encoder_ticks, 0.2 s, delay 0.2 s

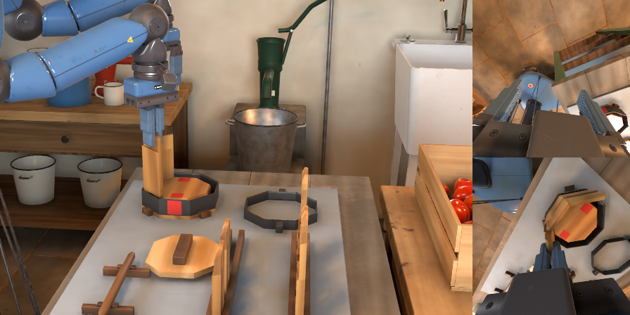R joints -5 -8 117 0 -109 -95, 378 -190 170, 0 -1 -100, 98 18 0, 8. L joints -7 20 89 0 -109 27, 545 157 203, 0 0 -100, 34 -94 0, 94. Torso joints 825. Base. Camera -122 -1425 603, 46 82 -34, 88 -48 1
1989,1958,3379,2044,809,962,8,1966,2271,3061,2048,810,2358,94,825,0,0,2048

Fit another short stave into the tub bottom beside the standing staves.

1987,1948,3327,2044,871,963,0,1966,2271,3060,2048,810,2357,94,825,0,0,2048
